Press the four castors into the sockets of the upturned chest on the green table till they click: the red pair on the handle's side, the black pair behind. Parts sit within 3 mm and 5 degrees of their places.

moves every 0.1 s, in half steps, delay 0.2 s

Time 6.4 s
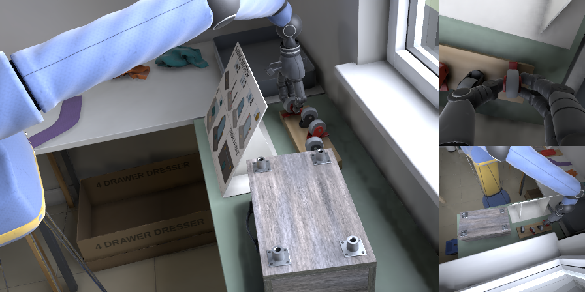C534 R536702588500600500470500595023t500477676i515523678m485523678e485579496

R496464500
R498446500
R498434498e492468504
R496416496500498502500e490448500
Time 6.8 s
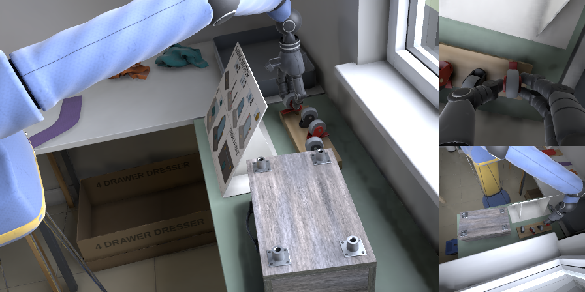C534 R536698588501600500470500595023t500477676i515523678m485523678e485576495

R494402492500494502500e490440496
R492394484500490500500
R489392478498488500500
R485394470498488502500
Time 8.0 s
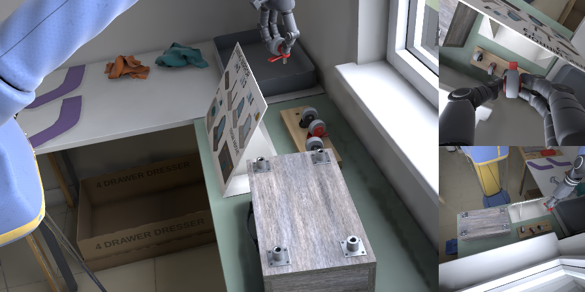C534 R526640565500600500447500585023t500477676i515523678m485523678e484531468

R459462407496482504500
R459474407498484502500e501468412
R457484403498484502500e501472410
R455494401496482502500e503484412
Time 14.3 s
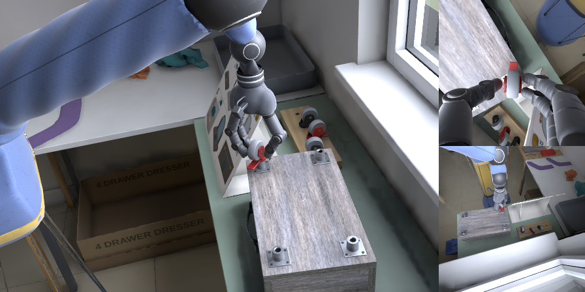C534 R502671489499600496416501555039t500469676i515530678m485531678e494539394

R498440502
R504412510498502500500e478454497
R511402522498504500500e476450511
R525400543500508500500e483456527
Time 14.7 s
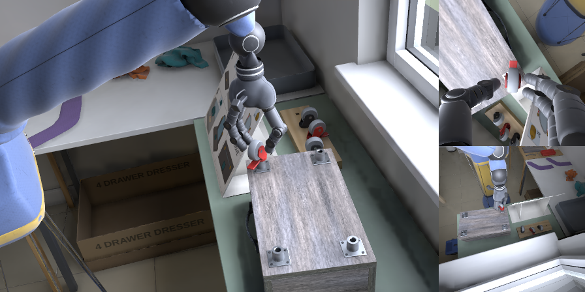C534 R502664489499600496416501555043t500467677i515532678m485532678e493536393

R540416559500514500500e491466544
R550436572500518500500e498476566
R557452582500520498500e504488578
R559476586500520498500e511504586
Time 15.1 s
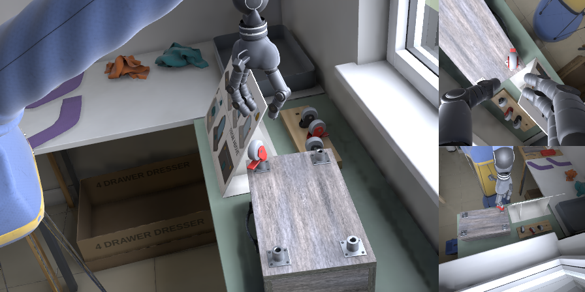C534 R508645497499600496420501560043t500467677i515532678m485532678e489526398

R561498588502522498500e515518592
R559522584502524498500e519532589
R557540582502524498500
R550558574502524496500
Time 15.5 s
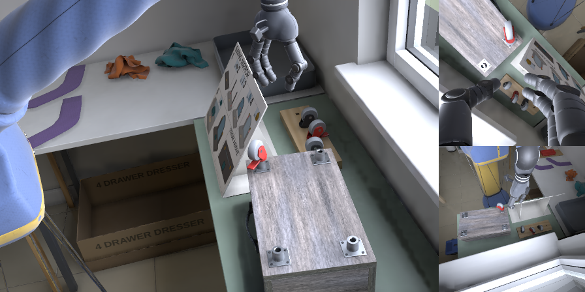C534 R521639515498600497430501571043t500467677i515532678m485532678e490525417

R548570571502524496500
R544578563502524496500
R538584557502524496500e518570563
R534590553502524496500e516574562
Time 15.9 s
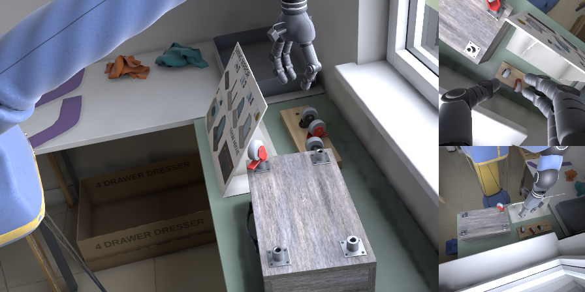C534 R534651531498600498444501583043t500467677i515532678m485532678e495536436

R531592547502522496500e514576558
R529596545504520496500
R525594539502516496500
R519578529502512496500
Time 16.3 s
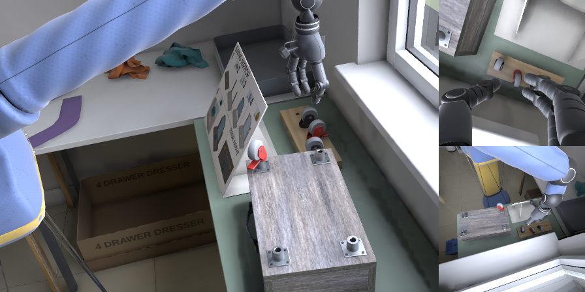C534 R542670543498600498460501591043t500467677i515532678m485532678e498550450

R513560524502508496500
R506532510502506496500
hold
hold
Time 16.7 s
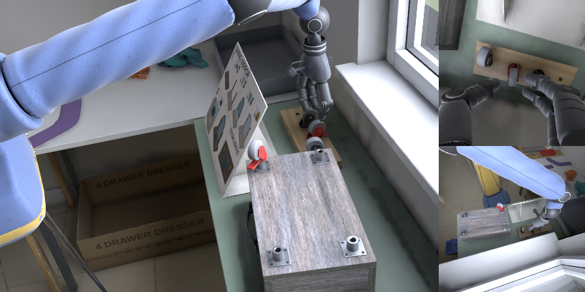C534 R547687550499600499469500595043t500467677i515532678m485532678e499564459

hold
R496516502
R496534502e500524516
R496540502
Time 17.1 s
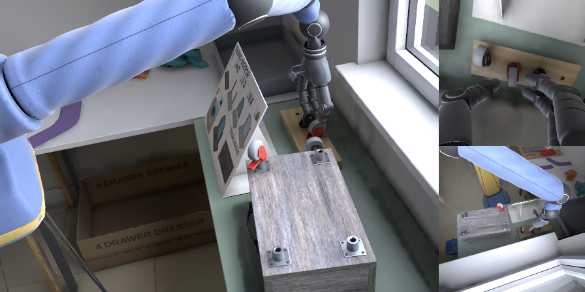C534 R548688550500600500470500595043t500467677i515532678m485532678e500565458

R496534500t500503500i500497500m500497500
R496528500t500507499i500494499m500494499
R498524500t500503500i500497500m500497500
R496524500t500508498i500493498m500493498
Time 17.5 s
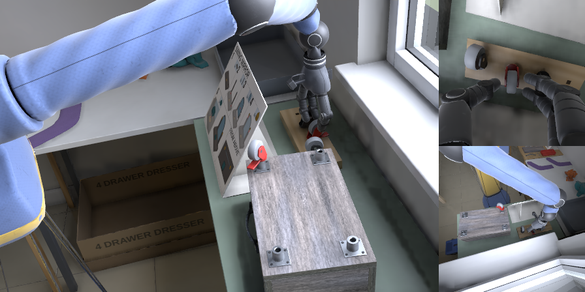C534 R547696551500600500470500595042t500467677i515532678m485531678e500570460

R496520500t500499500i500501500m500501500
R498510500
Rt500496501i500503501m500503501
hold
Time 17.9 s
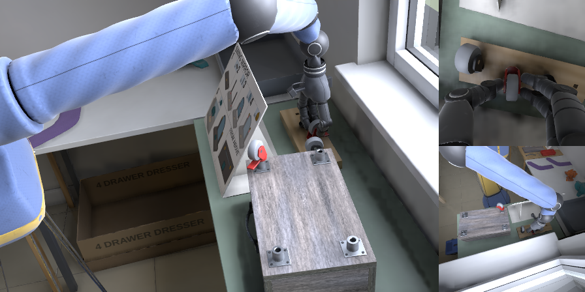C534 R547702551500600500470500595029t500474676i515526677m485526677e501574460

Rt500504500i500496500m500496500
Ri500495500m500495500
Ri500495500m500495500
Rt500504500i500495500m500495500
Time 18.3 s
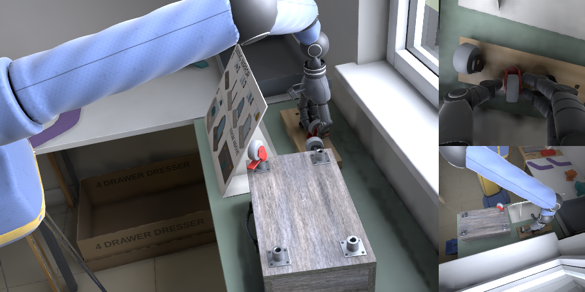C534 R547703551500600500470500595032t500472676i515527678m485527678e501574460

Rt500504499i500497499m500496499
Rt500516494i500488496m500488496
Rt500527488i500480492m500480492
Rt500530486i500477491m500477491
Ri500476490m500476490
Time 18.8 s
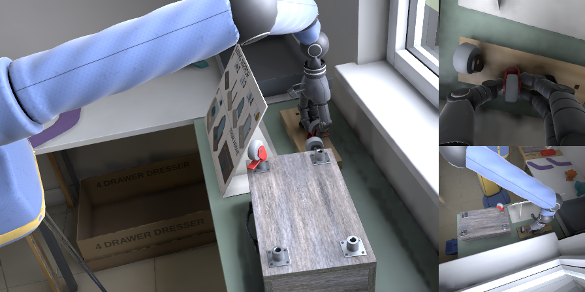C534 R547703551500600500470500595025t500476676i515523678m485523678e501574460

Ri500476491
hold
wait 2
R498480500
R498462500
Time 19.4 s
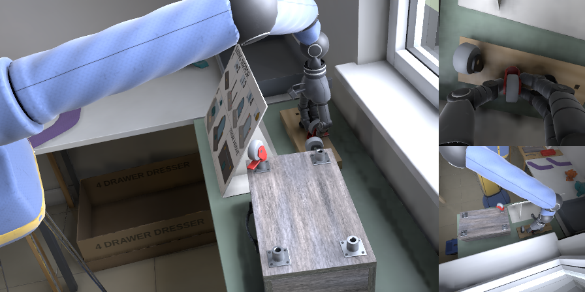C534 R547703551500600500470500595023t500477675i515523678m485523678e501574460

R496446498
R494436492
R491418478e497452478
R487406460e497436460
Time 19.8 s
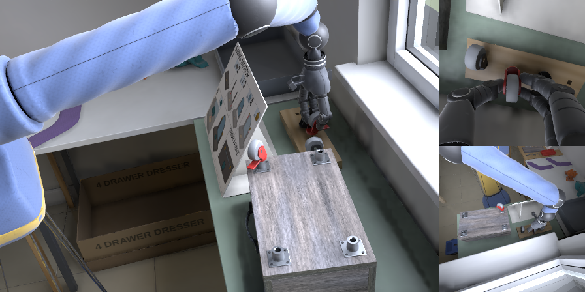C534 R547694550500600500470500595023t500477675i515523678m485523678e500570459

R482408445
R478418433
R476426423
R475436415
